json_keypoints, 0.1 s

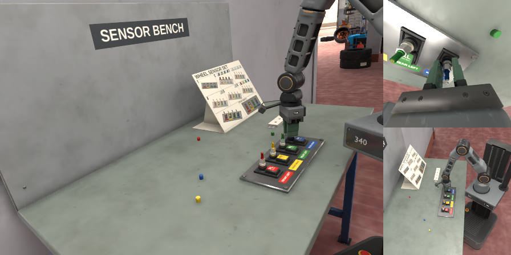R 194 -309 52, 0 0 -100, -33 -94 0, 23. Base. Camera 794 404 435, -28 -90 -34, -93 34 -13
{"arm": {"points": [194.2, -309.4, 172.2, 201.4, -289.1, 52.2, 187.3, -329.7, 52.2]}, "base": [0.0, 0.0, 0.000]}

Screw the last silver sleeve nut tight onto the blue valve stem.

{"arm": {"points": [194.3, -309.5, 172.4, 191.9, -288.1, 52.4, 197.0, -330.8, 52.4]}}
